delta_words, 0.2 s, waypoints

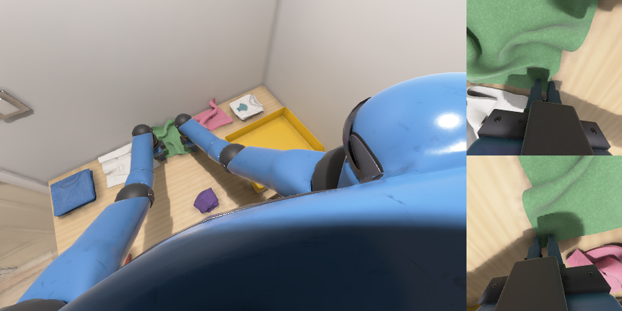R -211 836 465, 0 100 1, -33 -1 94, 16. L -373 836 411, -1 100 1, 51 1 -86, 15. Base. Camera 851, 0 89 45, 100 0 0

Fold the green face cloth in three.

R right 1 down 4 near 1 tipaway 0 close 2 L down 4 near 1 tipnear 1 close 3 B500500500
